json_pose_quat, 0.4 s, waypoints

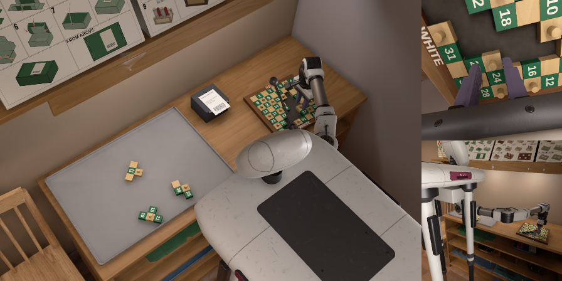R 529 -586 52, 0 0 -100, 99 -11 0, 30. Base. Camera -209 531 1593, 44 -37 -82, -62 -78 3
{"arm": {"position": [0.529, -0.586, 0.052], "rotation": [0.002, -0.746, -0.666, 0.000], "gripper": 0.030}, "base": [0.000, 0.000, 0.000]}

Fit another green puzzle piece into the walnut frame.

{"arm": {"position": [0.530, -0.447, 0.075], "rotation": [0.003, -0.673, -0.740, 0.001]}}
